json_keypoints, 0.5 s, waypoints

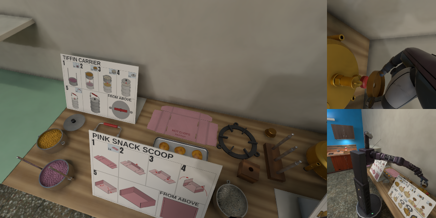R 292 -746 185, -51 -26 -82, 46 -89 0, 28, tips 12 11 104, 13 65 105, 5 38 53, -8 36 47, -18 35 43. Base. Camera 125 -11 692, 62 -5 -78, -8 -100 0
{"arm": {"points": [353.7, -714.6, 283.1, 281.3, -724.5, 184.9, 303.1, -766.9, 184.7], "thumb": [11.9, 11.3, 104.3], "index": [12.8, 65.5, 105.3], "middle": [5.3, 37.8, 53.0], "ring": [-8.5, 36.2, 47.0], "little": [-18.4, 35.4, 42.8]}, "base": [0.0, 0.0, 0.000]}

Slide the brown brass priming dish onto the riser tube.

{"arm": {"points": [353.7, -714.6, 271.0, 284.8, -731.3, 172.9, 299.6, -760.1, 172.8], "thumb": [13.1, 24.1, 102.5], "index": [13.9, 52.8, 103.4], "ring": [-8.7, 35.5, 46.6], "little": [-17.7, 34.5, 42.6]}, "base": [-0.1, -0.1, 0.000]}
